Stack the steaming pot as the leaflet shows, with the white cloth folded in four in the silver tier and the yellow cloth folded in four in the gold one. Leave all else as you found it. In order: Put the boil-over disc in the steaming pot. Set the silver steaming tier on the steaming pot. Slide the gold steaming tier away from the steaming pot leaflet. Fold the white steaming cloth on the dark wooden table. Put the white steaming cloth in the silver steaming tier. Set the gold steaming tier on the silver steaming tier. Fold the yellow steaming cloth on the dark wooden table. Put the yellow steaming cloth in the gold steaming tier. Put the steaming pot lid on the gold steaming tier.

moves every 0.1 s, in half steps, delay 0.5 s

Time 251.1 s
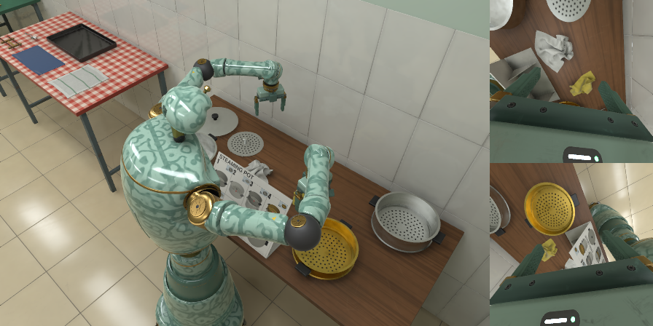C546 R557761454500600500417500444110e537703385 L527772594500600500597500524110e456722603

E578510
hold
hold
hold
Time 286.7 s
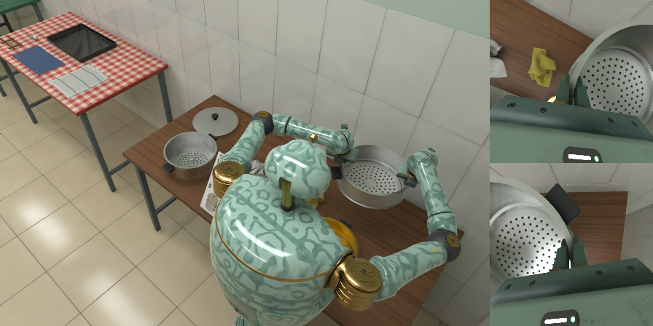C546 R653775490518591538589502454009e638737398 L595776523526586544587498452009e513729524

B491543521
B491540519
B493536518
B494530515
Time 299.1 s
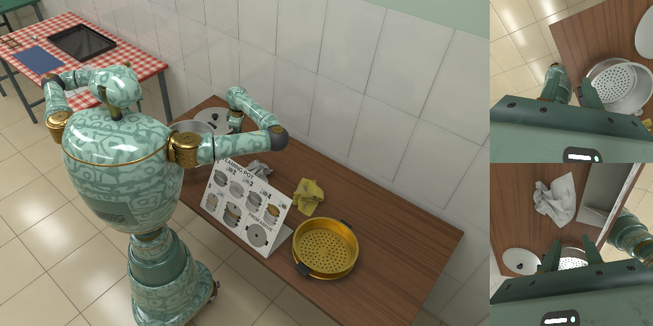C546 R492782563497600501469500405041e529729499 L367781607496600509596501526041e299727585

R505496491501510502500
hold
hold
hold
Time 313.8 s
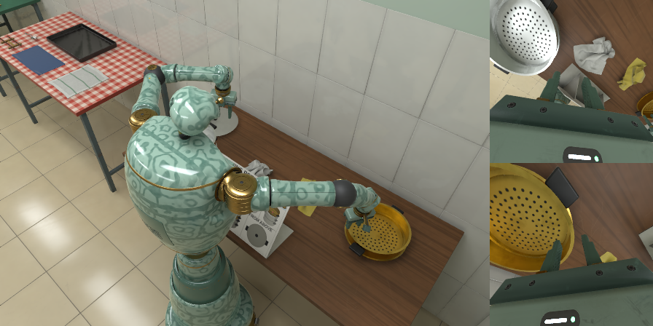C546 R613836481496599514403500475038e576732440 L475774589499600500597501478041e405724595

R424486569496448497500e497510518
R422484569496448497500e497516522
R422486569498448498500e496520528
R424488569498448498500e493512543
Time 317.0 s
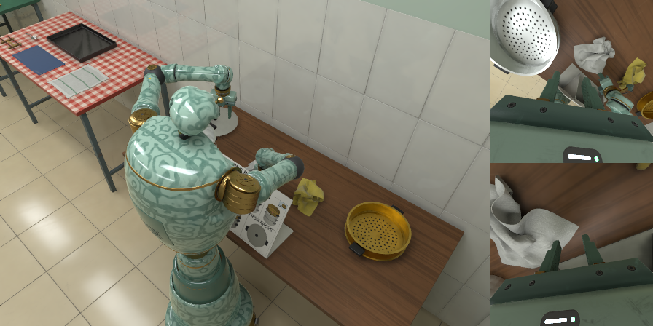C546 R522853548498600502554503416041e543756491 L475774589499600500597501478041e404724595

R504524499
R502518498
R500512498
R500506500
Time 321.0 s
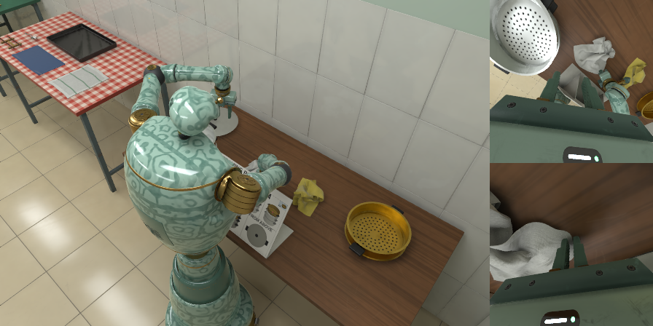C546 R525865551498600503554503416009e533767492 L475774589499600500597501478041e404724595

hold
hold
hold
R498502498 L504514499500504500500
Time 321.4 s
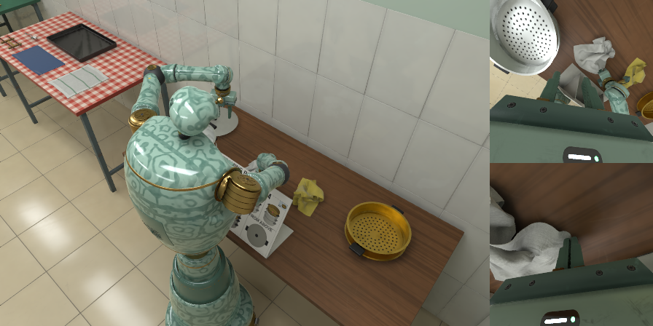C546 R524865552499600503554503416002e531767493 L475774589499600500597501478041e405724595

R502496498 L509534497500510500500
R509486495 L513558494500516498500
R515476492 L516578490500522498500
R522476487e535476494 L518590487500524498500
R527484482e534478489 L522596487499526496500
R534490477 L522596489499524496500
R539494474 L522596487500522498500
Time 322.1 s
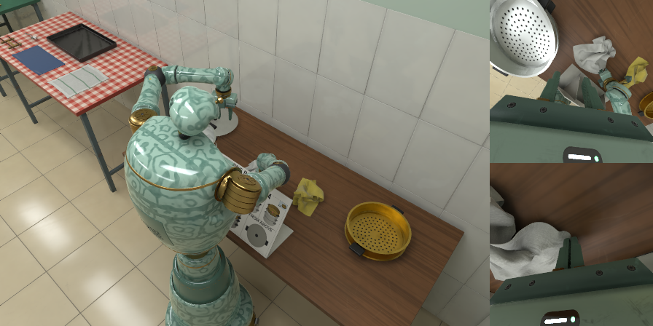C546 R524865552499600503554503416002e532767493 L476778589499600500597501474041e405726595

R539496474 L520596487500522498500
R537496473 L520596487501522496500
R535494473 L520594487501522496500
R532494477 L520586489501520496500
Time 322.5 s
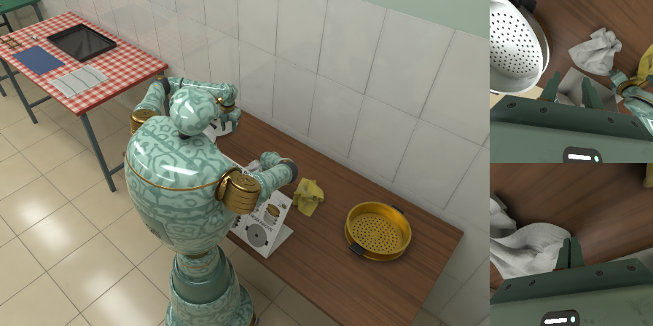C546 R529860550499600503554503416002e539762491 L481797587500600499590500457041e409739594

R527496482 L513564492500516498500
R516498488 L509540495500510498500
R507500495 L505520497
R500500498
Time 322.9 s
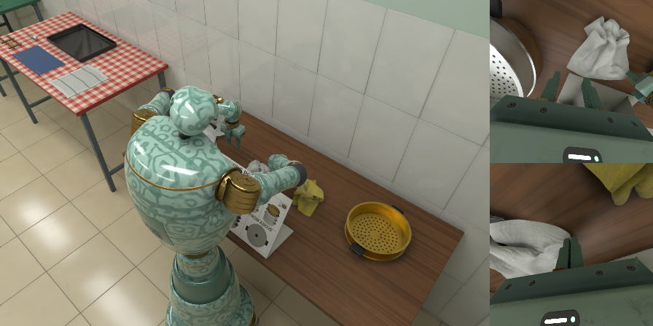C546 R537859544498600503554503416002e547760486 L485819584501600498581498442041e414752591

hold
hold
hold
R500498500
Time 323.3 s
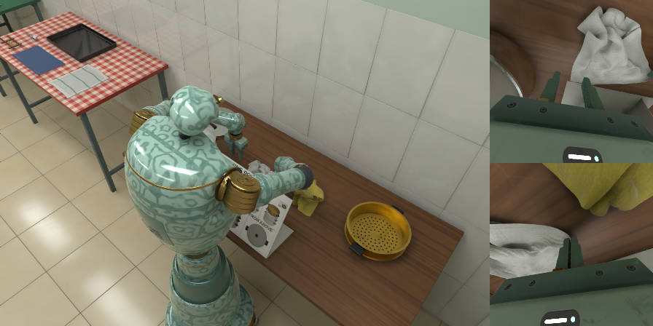C546 R543858540498600503554503416002e551759482 L489832582502600498574497433041e418760587

R500490500e497502493 L500490500e500492500
R500474500e495502481 L500474500e499478496
R500460498e490496474 L500460500e497468493
R500450498e490488476 L498450498e497460493
R500448498e491482480 L498446500e497458495
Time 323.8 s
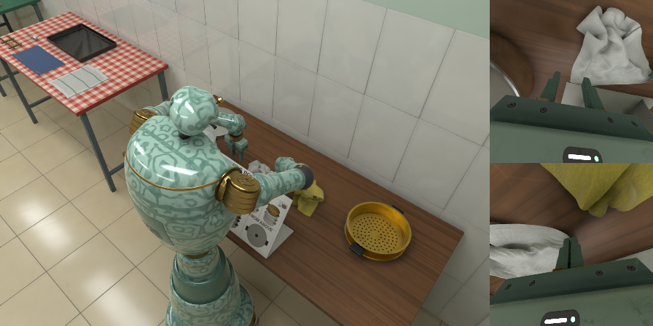C546 R543858540498600503554503416002e551759482 L489834582502600498574497432041e418760587

R500456498e490480486 L500456500e497462493
R500462500e487478490 L500462500e499464494
R498464500e485478492 L498462500e499464494
R498460498500502500500e485480490 L498460500e499464494
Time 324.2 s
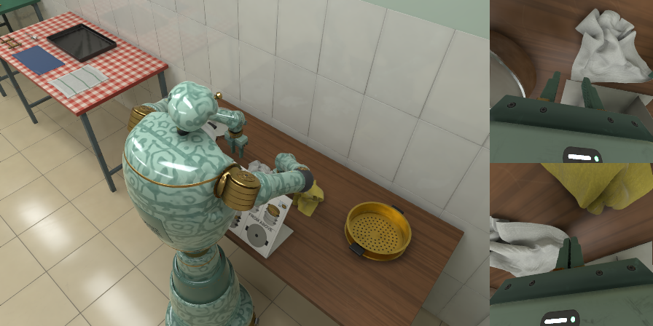C546 R543853540498600503554503416002e551759478 L489829582502600498574497432041e418756586

R498464498e483482491 L498464498e499466494
R498476498e476486496 L500474498e502472490
Re480500497 L500490500
hold
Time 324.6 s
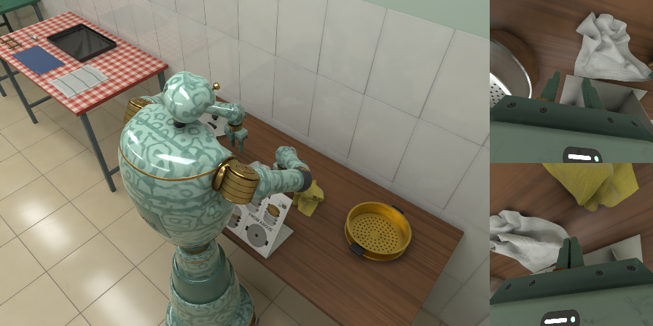C546 R544842540498600503554503416002e548754475 L489818582502600498574497432041e417747585

hold
hold
hold
hold
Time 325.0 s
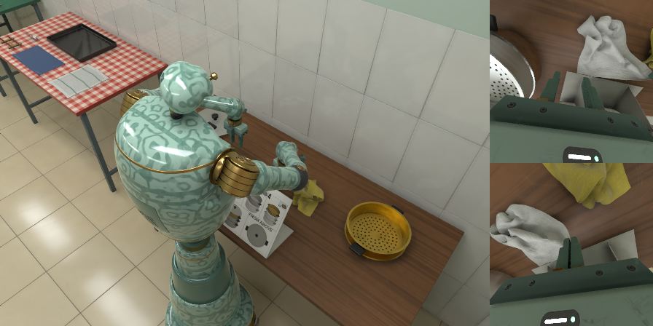C546 R543835540498600503554503416002e544750473 L489811582502600498574497432041e417740583

R500492500500502500500 L500496498498494500500
R500484500500504500500 L502492498496484499500
R500472500500508500500 L505488497492472499500
R500462498498510500500 L505482497490460498500
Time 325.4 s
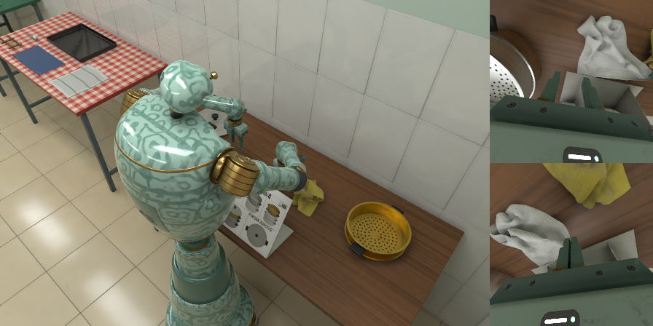C546 R543835540498600503554503416002e543751472 L489811582502600498574497432041e417740583

R500458498498512500500 L505480495488454498500
R500456500500514500500 L507480495486452498500
R500456500500514500500 L507480497486452498500
R500456500500514500500 L507478497486452498500
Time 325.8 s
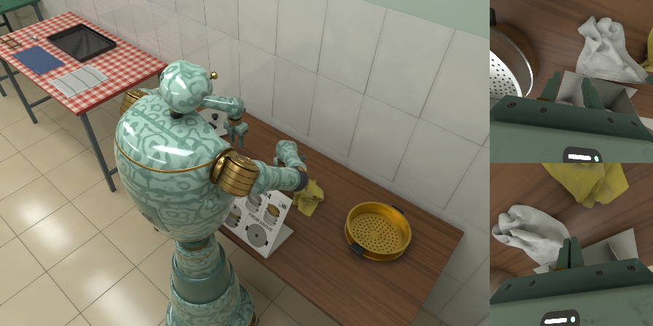C546 R543833540498600503552503414002e544750472 L489810582503600496579495439041e417739583

R500456500500512502500 L507478495486452500500
R500456498498512502500 L507480495486452500503
R500454500498514500500 L507480497488450498500
R498454500500514500500 L507478497488450498500
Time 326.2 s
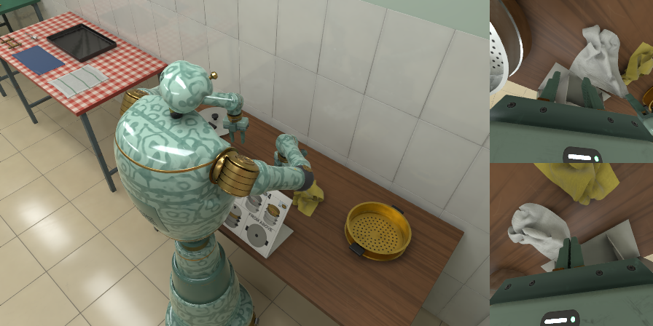C546 R543823540499600503543503410002e548747470 L491806581508599488595489471041e416738584

R500454498500514500500 L507478497486452498500
R500456498500514500500 L509478497486452498500
R500456500498512500500 L509480497486452498500
R500456500498512500500 L508480499486452498500
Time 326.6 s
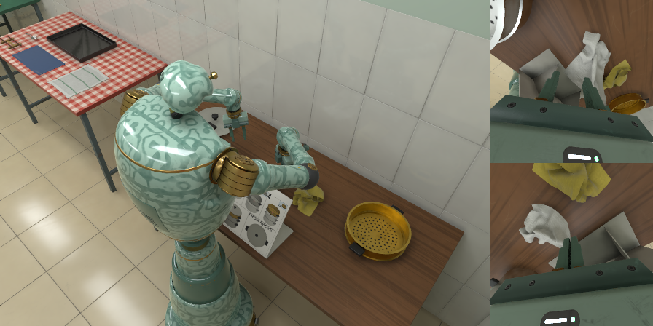C546 R543815540499600502535503406002e552743469 L492802580513598483599487505044e414737585

R500456500500514502500 L506480499486452498500
R498456498500514502500 L506480499488452498500
R500454498498514500500 L509478497488452498500
R500454500498514500500 L509480497486454498500
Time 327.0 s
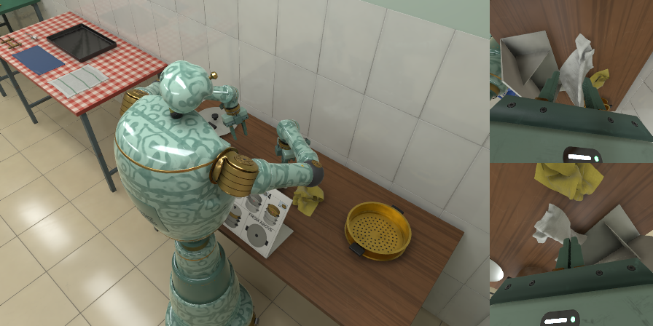C546 R543804539499600503523503403002e556739468 L494797580524595480587488547044e410735586

R500448500500518500500 L511486496483460493500
R500438498500524500500 L513492492482472487500
R500424498498530500500 L519504485479490478500
R498412498498538502500 L524514477478506470500
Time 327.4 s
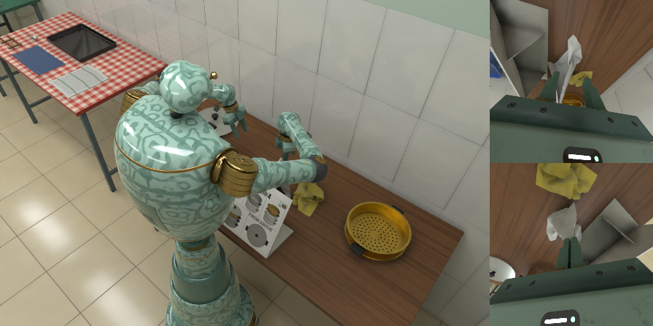C546 R543794539499600502513502401002e558734468 L496793580533593482564493577044e407734586

R500404498498544502500 L526520474477514464500
R500402498498544500500 L528520474478518460500
R500400498498544500500 L526520474478518460500
R500402498498546502500 L524520474478518460500
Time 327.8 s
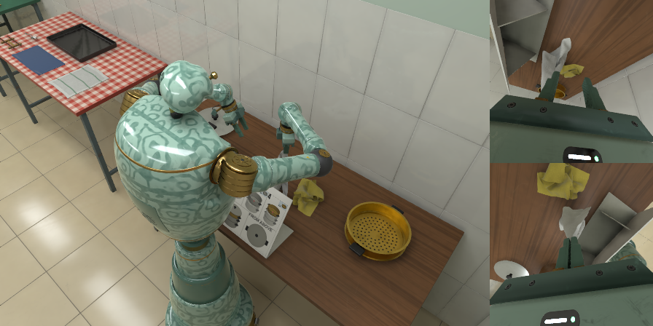C546 R544781539500600502497502400002e561727468 L499790578544587479542501591044e403735586

R500404498498544502500 L524520476478518462500
R500412498498540500500 L522518477479516464500
R500434498500530500500 L515512482486510473500
R498458498500520500500 L510508487491506482500
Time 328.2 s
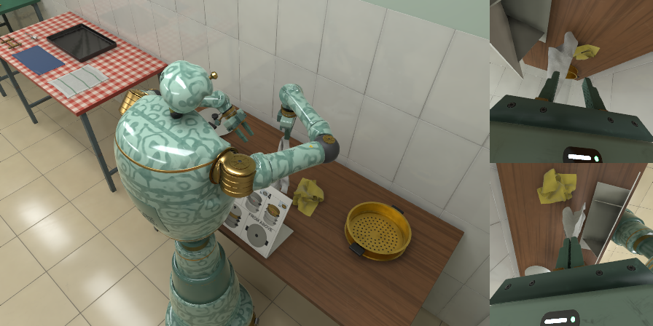C546 R543760539500600501465501406002e564712469 L505795573562567459552504585044e401744581

R500478498 L505504493495504491500
R500492500
hold
hold
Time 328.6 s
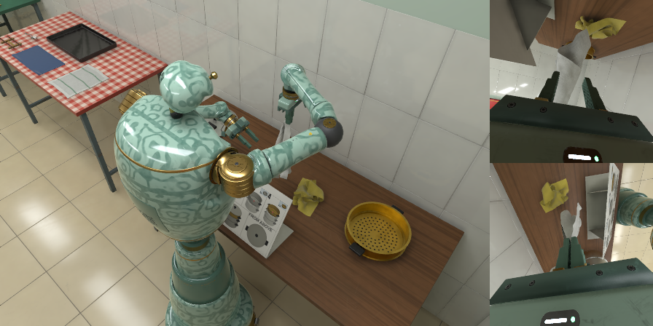C546 R544740539500600500437500422002e564695470 L510799567570540441564502577044e407756572

hold
hold
R500500500500502500500 E501500
E514496
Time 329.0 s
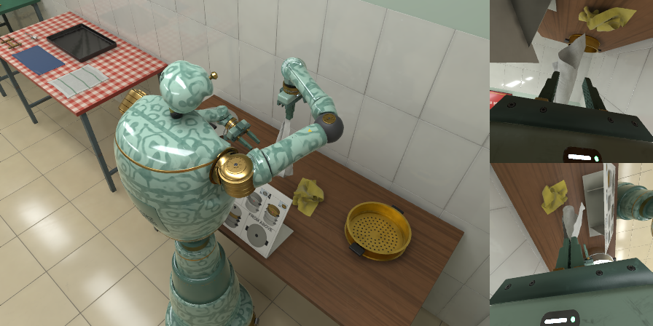C546 R544736538500600500433500426002e564690470 L511800566571534438566500576044e411759569

E541488
E573479
E594473
E597472
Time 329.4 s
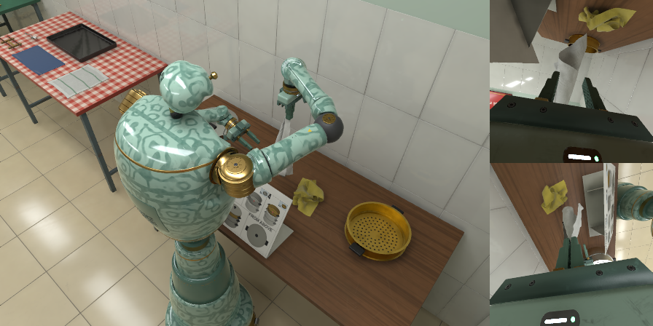C546 R544736538500600500433500426002e564690470 L511800566571535438566500576044e411759569

E580477
hold
hold
hold
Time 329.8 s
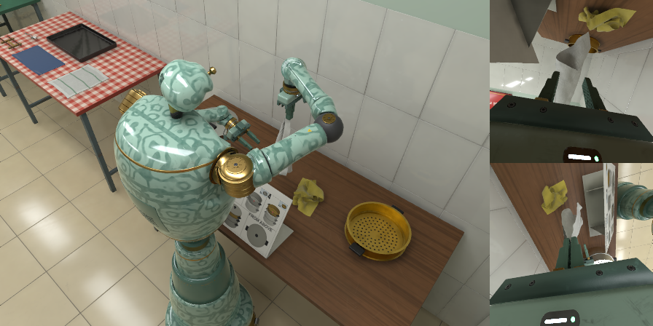C546 R544736539500600500432500427002e564690470 L511800566571535438566500576044e411759569

hold
hold
hold
hold
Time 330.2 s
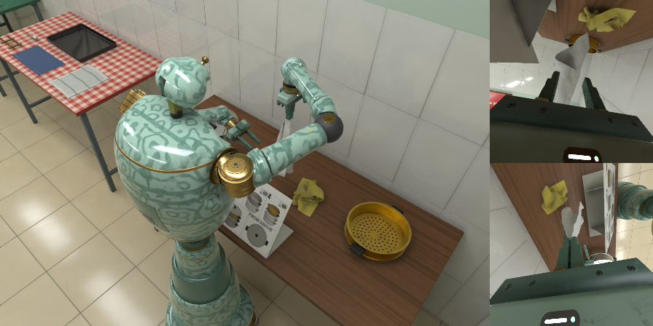C546 R544736539500600500432500427002e564690470 L511800566571535438566500576044e411759569

hold
hold
R497498497500492500500 L500496497
R495496496500482500500 L503494497501502498503
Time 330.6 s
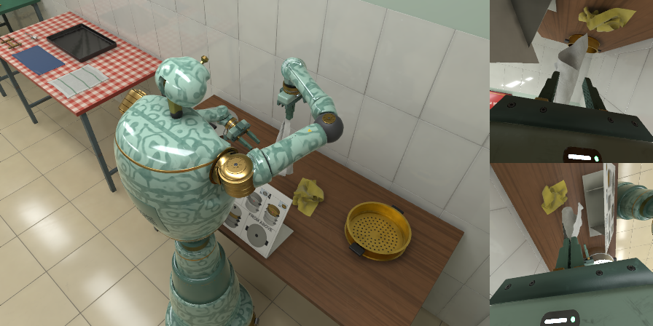C546 R544736539500600500432500427002e564690470 L511800566571535438566500576044e411759569

R494496495500470500500 L507492495500504500500
R494494495500458500500 L511490493500506500500
R492492494500452500500 L512488492500506500500
R491492495500450500500 L512486492500506500500
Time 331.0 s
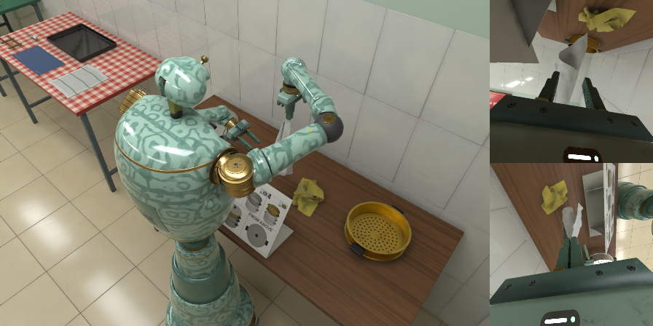C546 R544736538500600500433500426002e564690470 L511799566571535438566500576044e411759569

R489492494500448500500 L510486491500506500500
R489492494500448500500 L510486491500506500503
R492492494500450500500 L513486490500506500500
R492492494500450500500 L513488490500506500500
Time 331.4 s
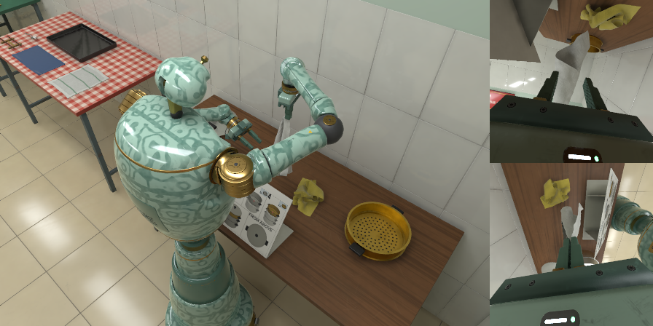C546 R542735538500600500454500411002e564691470 L513798565569534436568500573047e412758569

R489492494500450500500 L510488491500506500500
R489492494500448500500e499518504 L510486491500506500500
R489492494500448500500 L512486492500506500500
R489492494500450500500 L512486492500506500500
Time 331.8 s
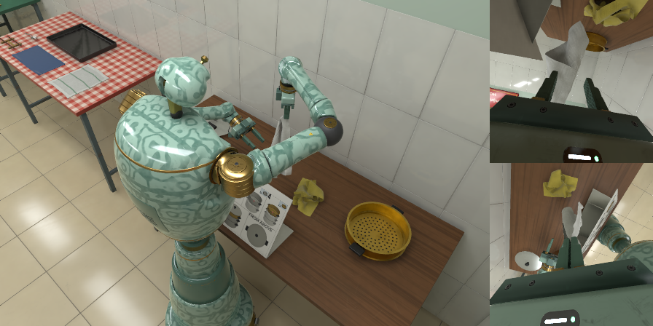C546 R540734536500600500493500400002e564693470 L516795563566535433571500570050e416757570

R492492494500450500500 L512486492501506498500
R491492492500448500500e500498500 L510488491500506500500
R489492494500448500500e499494502 L510486491500506500500
R489492494500450500500e499494502 L510486491500506500500
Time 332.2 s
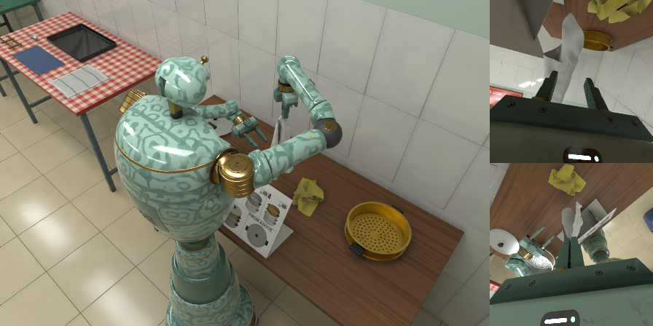C546 R538732535500600500532500405002e564696471 L518792561563535430575500567050e419756571

R489492494500450500500e500498500 L512488492500506500500
R492492494500448500500e500492500 L512486492500506500500
R492492494500448500500e501488498 L512486492500506500500
R489490494500450500500e501488496 L512486492500506500500
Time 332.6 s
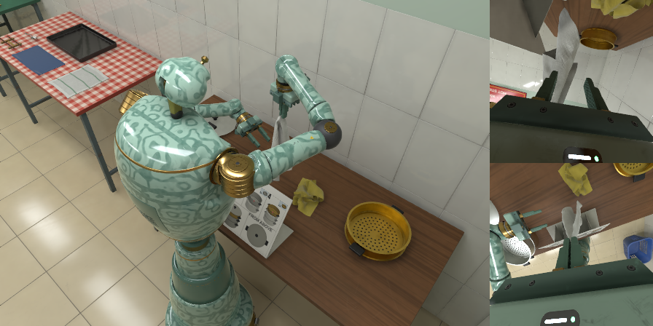C546 R537730534500600500567500425002e564698471 L521789560559535427577500563050e423755571

R489492494500448500500e500496500 L510486491500508500500
R491492492500448500500e499496502 L510488491500506500500
R492492494500452500500e501490496 L512488492500506500500
R493492496500456500500e501490496 L511488493500506500500
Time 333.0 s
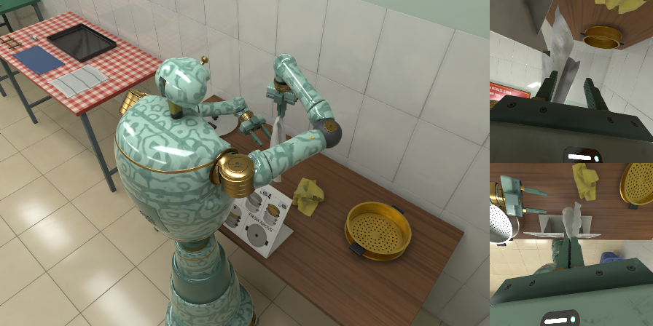C546 R535729533500600500590500457002e564697471 L524787558556535425580500559050e427753571

R493496496500466500500e501490496 L506492492
R495496496500478500500 L504494495501502498500
R497498497500490500500 L501496498
hold
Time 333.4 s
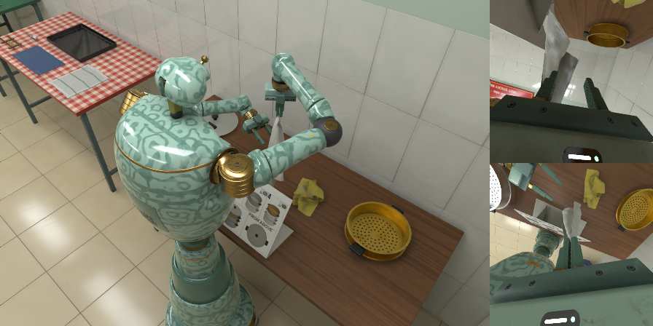C546 R533727532500600500600500491002e564695471 L526784556552535422583500556050e432751571

hold
hold
hold
hold
